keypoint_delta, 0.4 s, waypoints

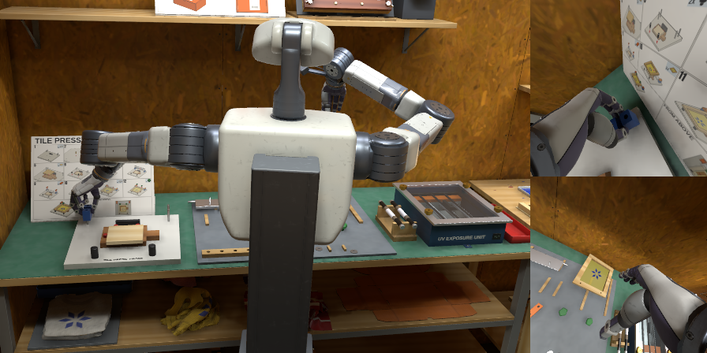R 216 463 1762, 0 100 0, 5 0 100, 96, tips 15 -12 123, 21 106 124, 4 106 125, -13 107 122, -28 104 102. L -575 804 1726, 0 100 2, 98 -1 17, 19, tips 16 -28 124, 24 -61 126, 7 -62 125, -10 -43 56, -22 -42 51. Base. Camera 869, 1 36 93, 100 -4 0

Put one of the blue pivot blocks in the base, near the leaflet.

R500500501 L500511500487499498514499503t503479493i498512496m499509496r500500500l500500500 B500500500
